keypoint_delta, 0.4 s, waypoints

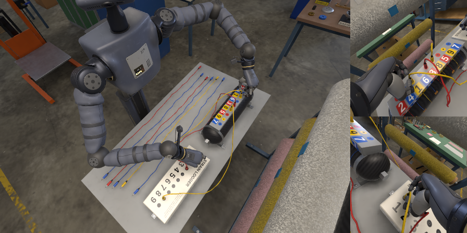R 37 879 296, 8 97 24, 95 0 -30, 5, tips 17 32 107, 18 62 108, 7 43 74, -10 40 66, -21 39 60. L 310 783 611, -23 96 -13, -49 0 87, 5, tips 17 -33 106, 18 -62 108, 6 -43 73, -10 -41 64, -22 -39 58. Base. Camera 978, -6 85 52, 100 8 0

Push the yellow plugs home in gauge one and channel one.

R501500500504501498494501501t500504500i500495500m499500500r500500500l500500500 L498500499501501495496501504t500496500i500504500m500500500r500501502l501500502 B500500500
